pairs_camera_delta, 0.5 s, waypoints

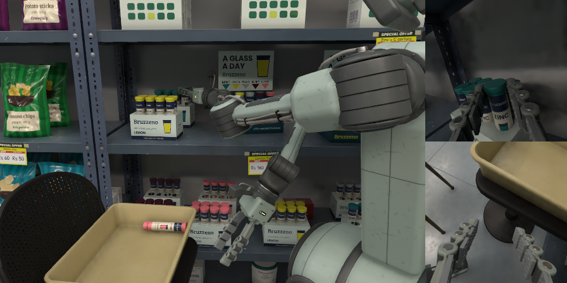R 29 265 785, -56 82 10, -20 -26 95, 55. L -103 -203 1272, -57 -27 78, 82 -14 55, 33. Camera 1028, 0 -96 -26

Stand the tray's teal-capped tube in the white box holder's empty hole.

R: position x=+0 y=+0 z=+0 | L: position x=+0 y=+15 z=+4 rotation rx=-0.1 ry=-0.3 rz=-0.1 grip=-10
